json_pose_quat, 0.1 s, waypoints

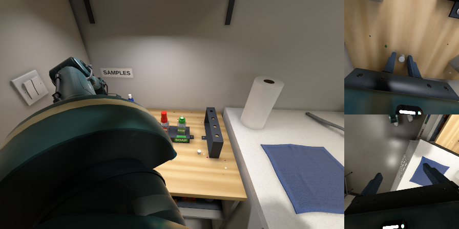R 401 -111 1240, 0 0 -100, 0 100 0, 110. L 86 798 894, 0 0 -100, -63 -77 0, 30. Base. Head 60 38. Camera 73 75 1418, 40 68 -61, 87 -50 0
{"right": {"position": [0.401, -0.111, 1.240], "rotation": [0.000, 0.001, 1.000, 0.001], "gripper": 0.110}, "left": {"position": [0.086, 0.798, 0.894], "rotation": [0.001, -0.942, 0.336, -0.001], "gripper": 0.030}, "base": [0.000, 0.000, 0.000], "head": [1.046, 0.658]}

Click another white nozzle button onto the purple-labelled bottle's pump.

{"right": {"position": [0.402, -0.111, 1.238]}, "left": {"position": [0.086, 0.797, 0.895], "rotation": [0.002, -0.941, 0.339, 0.001], "gripper": 0.000}}
